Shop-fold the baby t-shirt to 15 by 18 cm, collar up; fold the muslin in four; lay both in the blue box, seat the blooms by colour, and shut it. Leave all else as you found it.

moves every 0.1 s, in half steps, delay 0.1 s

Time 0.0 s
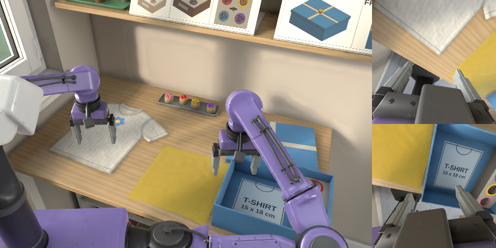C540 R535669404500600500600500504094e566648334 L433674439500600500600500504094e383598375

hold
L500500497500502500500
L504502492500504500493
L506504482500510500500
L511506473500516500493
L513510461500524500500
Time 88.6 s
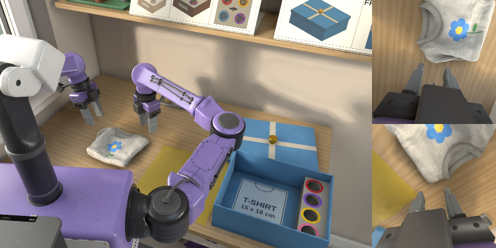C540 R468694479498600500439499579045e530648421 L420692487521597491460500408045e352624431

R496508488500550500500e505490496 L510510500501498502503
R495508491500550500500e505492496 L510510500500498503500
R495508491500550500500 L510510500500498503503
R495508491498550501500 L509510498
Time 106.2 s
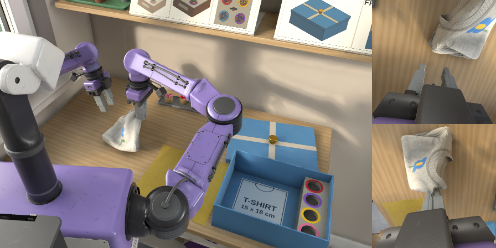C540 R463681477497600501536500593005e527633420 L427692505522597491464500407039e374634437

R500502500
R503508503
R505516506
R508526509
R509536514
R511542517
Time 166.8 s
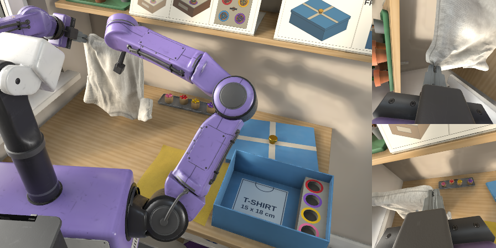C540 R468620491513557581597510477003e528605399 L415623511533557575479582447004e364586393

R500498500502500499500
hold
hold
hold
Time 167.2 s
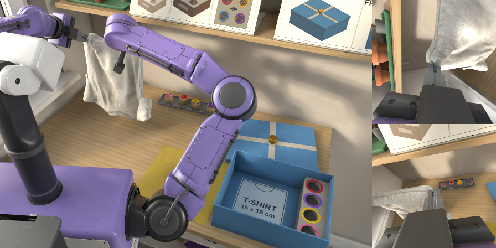C540 R468619491513556582597510477003e528605399 L415623511533557575479582447004e364586393

hold
hold
hold
hold
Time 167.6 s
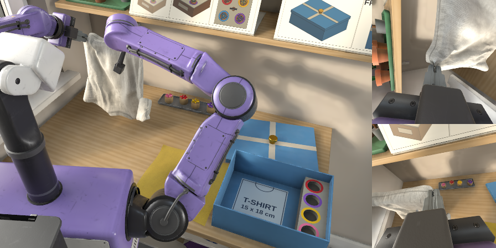C540 R468619491513556582597510478003e528605399 L415623511533557575479582447004e364586393

hold
hold
hold
hold
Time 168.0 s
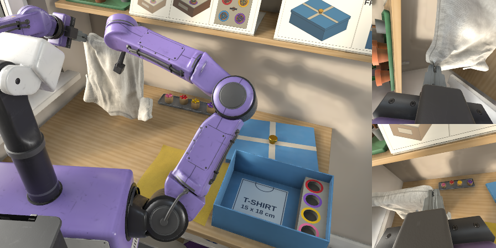C540 R468619491513556582597510478003e528605399 L415623511533557575479582447004e364586393

hold
hold
hold
hold
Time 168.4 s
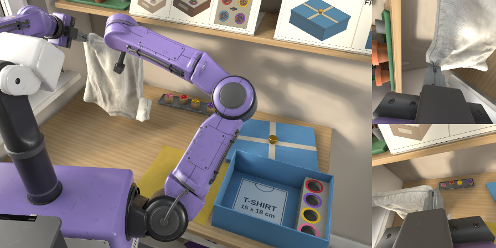C540 R468619491513556582597510478003e528605399 L415623511533557575479582447004e364586393

hold
hold
hold
hold
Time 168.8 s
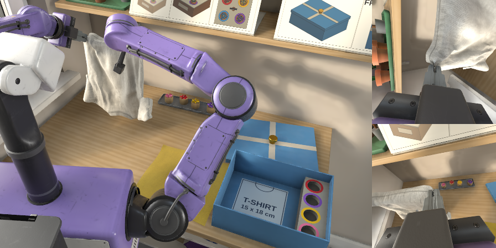C540 R468619491513556582597510478003e528605399 L415623511533557575479582447004e364586393

hold
hold
hold
hold
R503500503 L503500503
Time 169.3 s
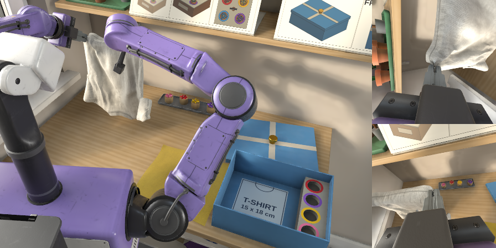C540 R468619491513556582597510478003e528605399 L415623511533557575479582447004e364586393

R503500507 L503500507502500499500
R507502515502500499500 L507502515
R509504524504500499500e502510512 L509504524503500497500
R512504531506500498500e503514516 L512506531506500498500
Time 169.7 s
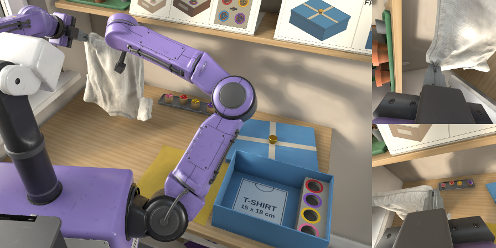C540 R469620492513556582597509478003e528606399 L416623513533557575479582447004e365587394

R515506537506500498500 L513506538506500498500
R517506543507500497500 L517506543507500497500
R518508547507500497500 L518508547507500497500
R518510550507500497500 L519508549507500497500
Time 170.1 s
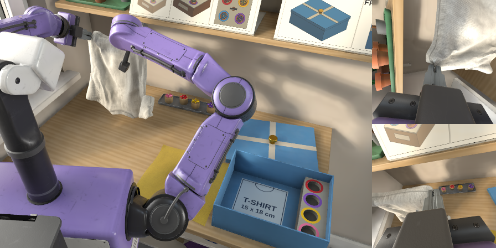C540 R471620497514553583597509478003e529607401 L418624518534554577480584450004e366588398

R519510549509500498500 L519510549510500497500
R519512549507500497500 L518510547
R519512546509500498500 L517512546509500498500
R517510540507500497500e501518517 L516512541507500497500
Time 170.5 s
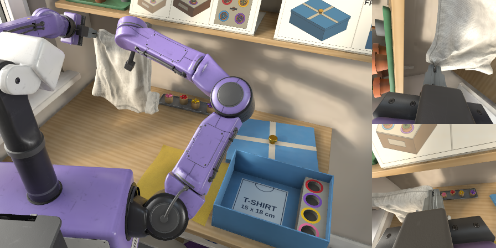C540 R474622506515549586597508478003e528610404 L421626526535550579482587453004e369592405

R513512536506500498500 L513512536507500497500
R510512528506500498500 L510512528
R508514519 L508514519
R505514509 L503514510
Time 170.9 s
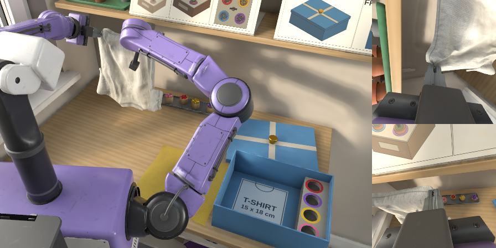C540 R476624511516547587597508478003e528612407 L423628531535547581483588456004e371595409

R501516502 L501516502
R498518494498500501500 L498518494
R497520490 L497520490498500501500
R494522487496500501500 L494522487
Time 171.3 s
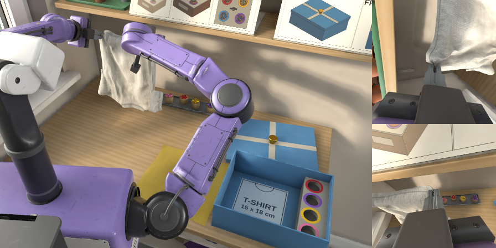C540 R476627510515547587597508478003e529613407 L423630531536547581483588456004e371595410

R495524484 L493524485497500503500
R493526482496500501500 L493526482496500501500
R492528481496500501500 L492526481496500501500
R492528478494500502500 L492528478494500502500
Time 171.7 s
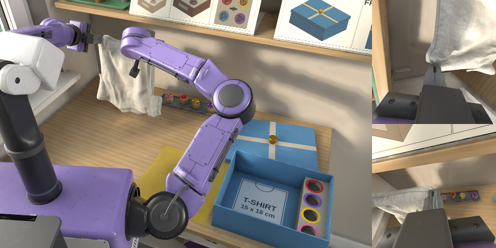C540 R475630508515548586597508478003e530613406 L422634529535549580482587454004e370594408

R490530475494500502500 L490530475494500502500
R489534470493500503500e510506497 L489534470493500503500
R487538464490500503500e510508497 L487540464490500503500
R484544459488500504500 L484544459488500504500
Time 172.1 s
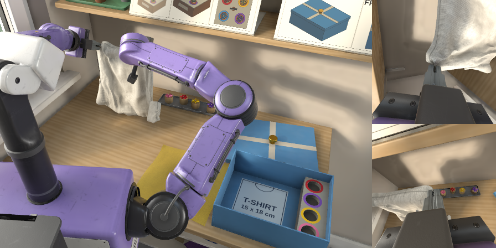C540 R473635504515552584597509478003e531613405 L420639525534552578481585451004e370592406

R483546454488500504500 L483546454488500504500
R480550450488500504500 L481550451487500506500
R480552447487500506500 L480550447487500506500
R480552444484500505500 L477554444485500507500
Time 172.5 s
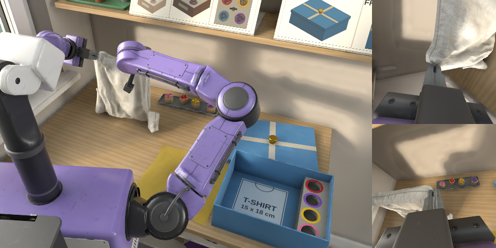C540 R471642497513557581597510478003e532613404 L418646518533558575479582446004e368591403

R479554442484500505500 L476554442484500505500
R478554441484500505500e506502495 L478554441484500505500
R478554441484500505500e506502498 L478554441484500505500
R478552441484500505500e504502499 L478554441484500505500
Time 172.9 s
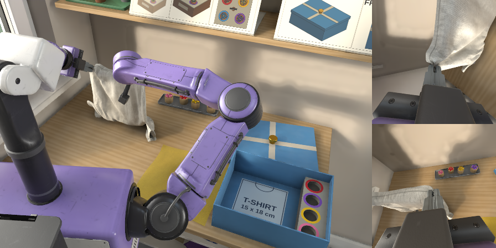C540 R467650488511563577597511477003e533613403 L414654509531564570477577440004e366589399

R479552442482500507500e503500497 L477552444485500507500
R479550445484500505500e502500499 L479550445485500507500
R481546448484500505500 L478546448485500507500
R481542451487500506500 L482540453487500506500
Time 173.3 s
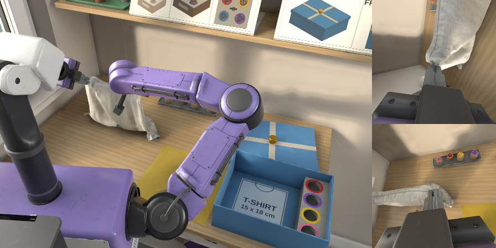C540 R464658480509570571596512476003e534613403 L411662501529570565474571434004e365587396

R483538457488500504500 L483538457487500506500
R485532463490500503500 L487532462488500504500
R488526469491500502500 L489528468490500503500
R491520476493500503500 L491520476
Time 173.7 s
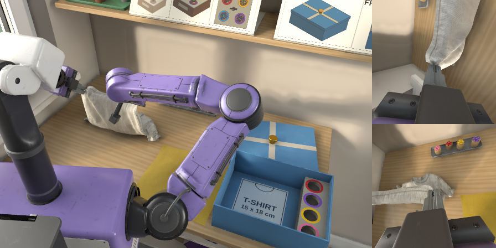C540 R462663475508573567596513475003e534613403 L409666495527574561473567431004e364586394

R493514482494500502500 L493514482494500502500
hold
R498504494 L498504494
hold
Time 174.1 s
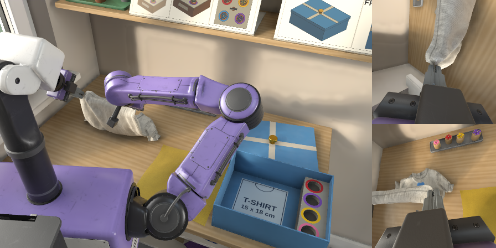C540 R461665472507575565596513475003e533613403 L408669493527576559472564429004e364586393

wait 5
R500502497 L499502498
R498506494498500501500 L498506494498500501500
R496512488496500501500 L496512488496500501500
R493518482494500502500 L493518482494500502500
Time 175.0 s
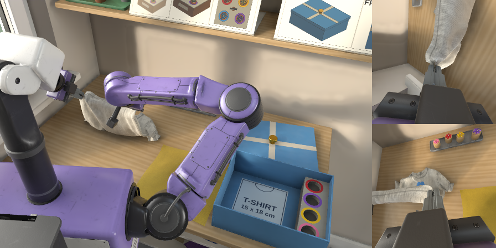C540 R461665472507576565596513475003e533613403 L408669492526577558472564428004e364586393

R491526476493500503500e502508506 L490524475491500502500e503498495
R489532470489500506500 L486530470490500503500e505498493
R487538464487500506500 L487536464488500504500e503498495
R484540459485500507500 L484542459485500507500
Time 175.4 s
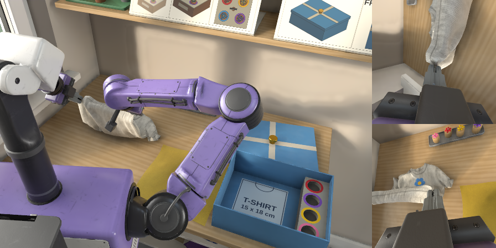C540 R459669468505578562596514474003e534614403 L406673489525580555471561426004e364586392

R483546454485498507500 L483546454485500507500
R481548451482498507500 L481550451482500507500
R481552448482500507500 L480552450482500507500
R480552447481500508500 L480554447481500508500
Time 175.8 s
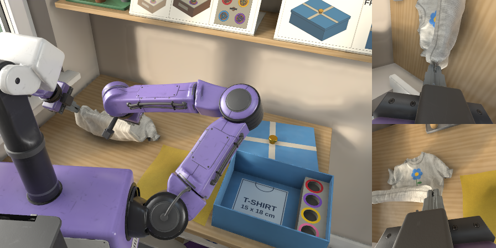C540 R457675463502583556595515474003e534615404 L404679483523584550469555422004e364586392

R479554445482500509500e499514511 L480554447481500508500
R479554445482498509500e502516512 L479554445481500508500
R480552444482498509500e500518513 L479552445481500508500
R480550447483498508500e500516513 L480550447482500507500
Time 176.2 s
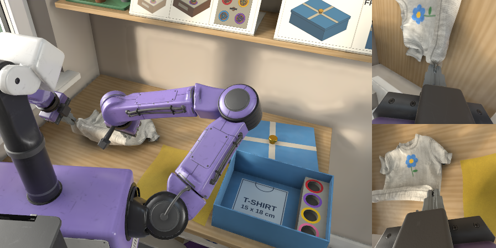C540 R454683455499587549595517472003e533616405 L401687475520589541468546417004e364586392

R481548448483500508500e497514513 L480548450482500507500
R481544451485500507500e497514513 L481544451484500505500
R483540454485500507500 L482540455484500505500
R484536459487500506500 L484536459487500506500
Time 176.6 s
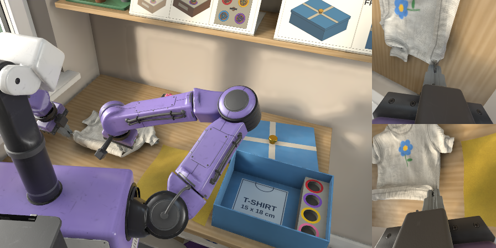C540 R451691446494591540594519471003e533618407 L398695467516593532466536413004e364586393

R487532462488498507500 L485532463488500504500
R487530464489500506500 L487530464488500504500
R487528464491498508500 L487526464488500504500
R487528464491500508500 L487526464488500504500
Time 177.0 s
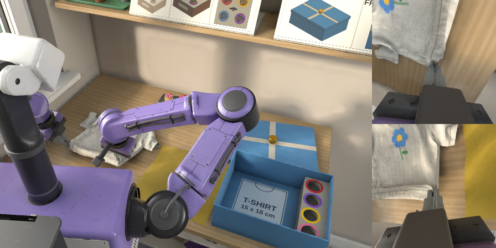C540 R449696440491593535593520470003e533620409 L396700461514595526465530411004e364587394

R488526466491498508500 L487524464490500503500
R489524468491500508500 L486524467491500505500
R489522470492498506500e502516509 L489522470493500503500
R489518473494500505500e500514510 L489520473493500503500
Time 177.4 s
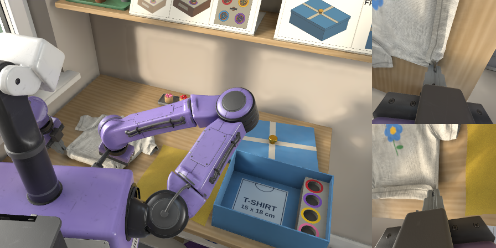C540 R447699436488594531593522470003e533621409 L394703457513597522465525410004e364587394

R491514479495500504500 L494514479
R493510485497500503500 L495510484496500501500
hold
hold
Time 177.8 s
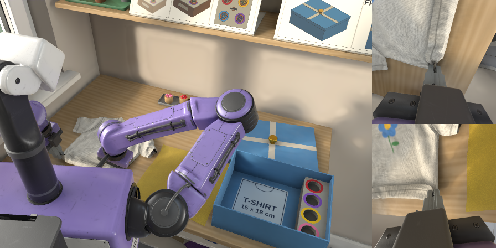C540 R445702432486595528592523469003e533623411 L392706453511598519464521409004e365587394

R500502497
hold
hold
hold
R500500500500500500505 L500500500500500500504
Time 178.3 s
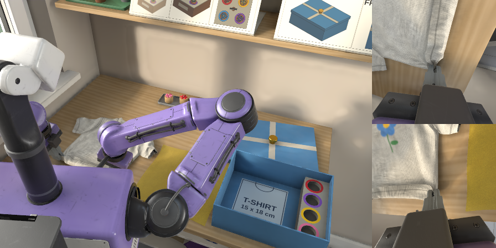C540 R445702432485595528592523469003e533623411 L392706453511598518464521409004e364587394

hold
R500500500500500500511 L500500500500500500512
hold
R500500500500500500507 L500500500500500500507
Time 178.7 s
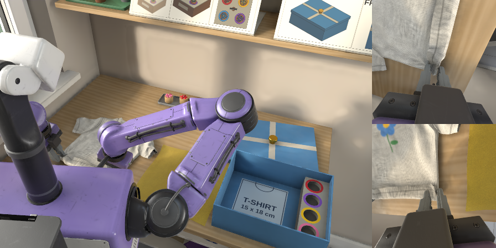C540 R445702432485595528592523469017e533623411 L392706453511598518464521409018e364587394

hold
R500498500500500500503 L500500500500500500505
R502498499 L499498498
R502496496 L496496495500500500503
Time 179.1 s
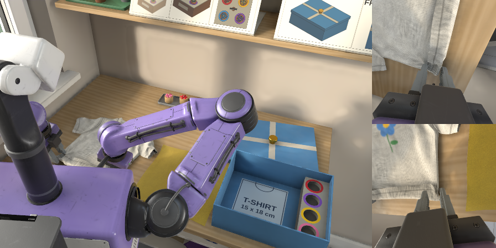C540 R445702432485595528592523469027e533623411 L392706453511598518464521409030e364587394

R503492495 L494494492
R505490493500500500505 L491492492
R505488493 L491490492
R506486495 L492486491
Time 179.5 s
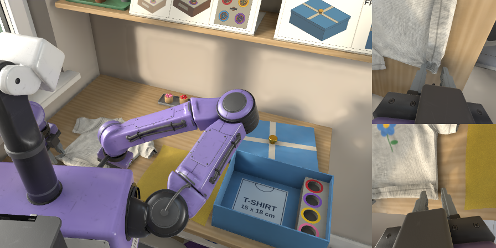C540 R446701431485595528592523469032e534622410 L391705452511598518464521409033e363586393

R505480496 L492482491
R505476496500500500503 L493478488500500500503
R503470497 L493472485497500500500e451498478
R503468497 L493468488e411510485
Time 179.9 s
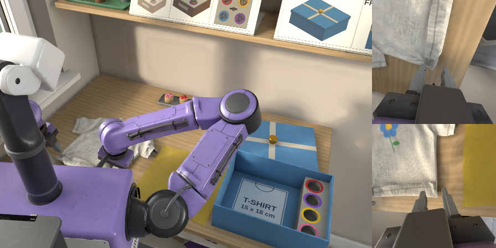C540 R447698430485595528592523469035e535621408 L390702450511598518464521409036e361585389

R504468499 L494468489e381524493
R503472497 L493468495501500502500e377534497
R503478500 L494472499e399532497
R503484500 L496476501e429526495
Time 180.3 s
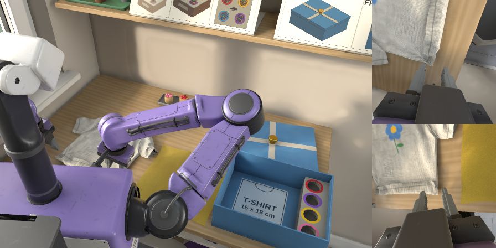C540 R447694430485595528592523469035e536619406 L389697448511598517464520409036e344589388

R501492502497500500500 L498480501501494502500e463514496
R499496506 L501486502497490500500e487504497
R498500510495500497500 L504488502494484499500e507498502
R496502514492500496500 L508490504492478499500e518494506
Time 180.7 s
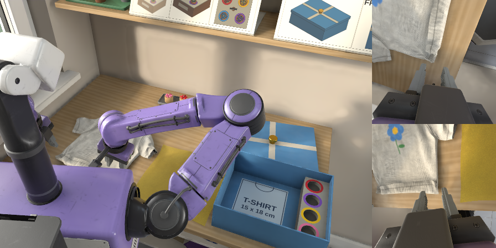C540 R447692431485595527592523469035e536619406 L389695449510598517468520407036e340590388

R495504517491500495500 L509490505490470500500e528492509
R495506519488502494500 L511492507487464500500
R495506525487502493500 L512492508486458501500
R494506528485502491500 L513492507486456501500
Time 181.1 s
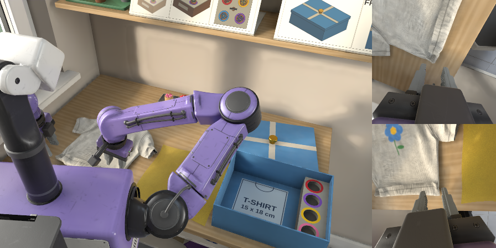C540 R447693433488597522593519468035e534619407 L390693449508599514481515403036e343590389

R493506529485500491500 L515494509484452500500
R493506529484502493500 L516494510484450500500
R493506529484502493500 L516494510484448500500
R493506529484502493500e470510527 L517496512487448500500
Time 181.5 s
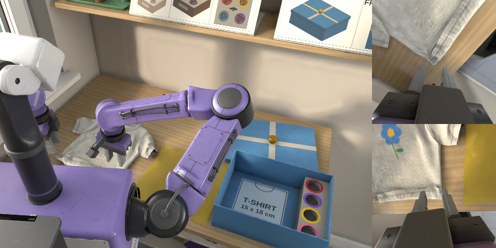C540 R446694438493599513593511466035e529619411 L393692451505600507508506401036e351588392

R494506528485502491500 L518498509488450502500
R493506526485500491500 L519498510490452500500
R495504525487500493500 L517498512493454501500
R495504522489500493500 L517498512494454499500
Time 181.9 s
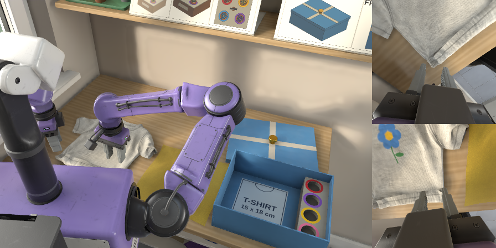C540 R445695442497600505593505464035e524620415 L396692453503600502533501406036e358587394

R497504518491502495500 L516502513497454500500
R497504515492502496500 L517504512497454500500
R498502510495502497500 L520504515498452501500
R498500507 L521506516498450501500
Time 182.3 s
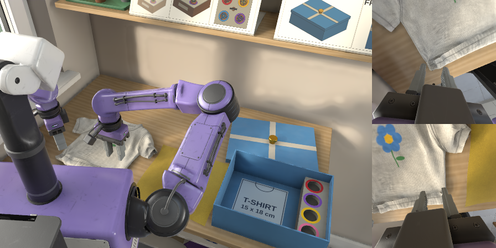C540 R444696445499600501593501463035e521621417 L398692454503600501555499416036e364587395

R500500503499500498500 L521508516498448501500
L521508516498448501500
R500500500 L523508515498448501500
L523508515498450501500
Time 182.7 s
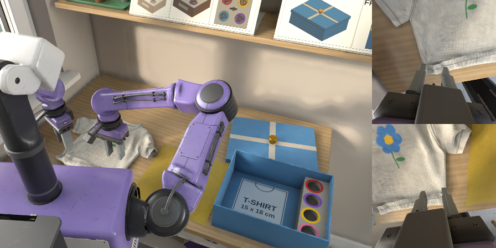C540 R444696445500600500593500463035e521621417 L401693457502600501573499431036e370587396

L520508515498454501500
L519508513500458500500
L514508511500464500500
L513508510500468500500
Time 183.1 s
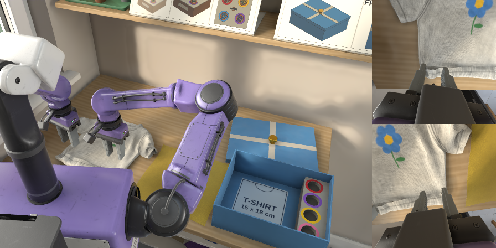C540 R444696445500600500593500463035e521621417 L404695459501600500588499453036e378588398

L511506507498476501500
L508504507498482501500
hold
hold
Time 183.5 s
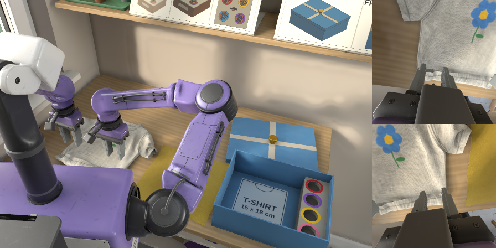C540 R444696445500600500593500463035e521621417 L405696460500600500593500463036e381589398

hold
hold
R500502500 L502504499
R500506500 L502508499
R500514500 L499516498
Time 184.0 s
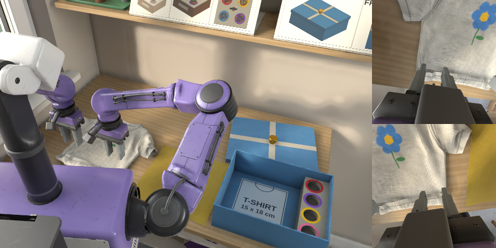C540 R444696445500600500593500463035e521621417 L406696460500600500593500464036e381589399

R500522500 L499522498
R499530498e500518510 L499528498
R499534498 L499532498
R500536497 L499536498
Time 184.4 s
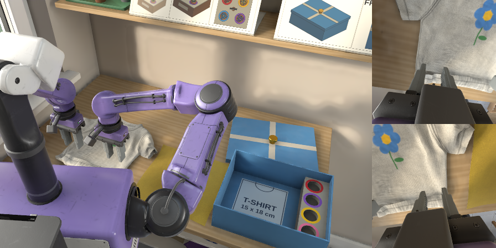C540 R444699445500600500593500463035e520622418 L406699460500600500593500464036e381590400

R500536497 L497536500
R500536497 L497536500
R499534498 L497532500
R499526498 L497528497
